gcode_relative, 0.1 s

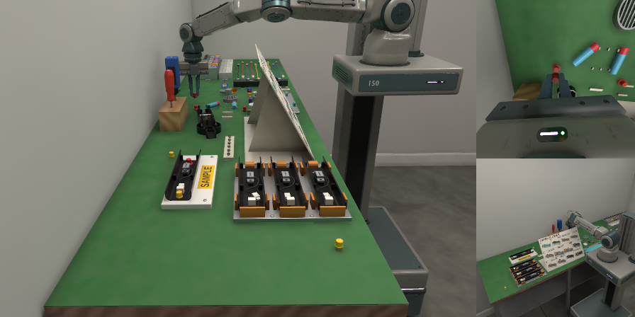R -83 -667 71, 0 -1 -100, -16 99 -1, 12. Base. Camera 1407 -516 446, -91 1 -40, 1 100 -1

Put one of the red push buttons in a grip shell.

G91 G1 X0.0 Y0.0 Z0.0 A0.0 B0.0 C0.0 S0.0
